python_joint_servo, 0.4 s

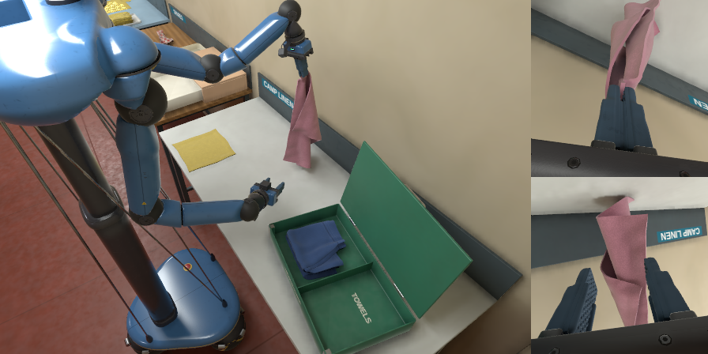R joints 20 -20 98 74 -49 -89, 461 -179 174, 81 48 -34, -51 86 0, 50. L joints -21 61 65 1 -112 33, 702 -31 502, 22 -10 -97, -17 97 -14, 3. Torso joints 843. Base. Camera -39 -937 1111, 37 61 -70, 83 -55 -4
right.servo_j([0.341, -0.350, 1.709, 1.294, -0.854, -1.556])
right.gripper.move(0.050)
left.servo_j([-0.373, 1.064, 1.131, 0.015, -1.950, 0.572])
left.gripper.move(0.003)
torso.move(0.843)
base.move(0.000, 0.000, 0.000)

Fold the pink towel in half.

left.servo_j([-0.373, 1.064, 1.132, 0.015, -1.951, 0.573])
left.gripper.move(0.000)
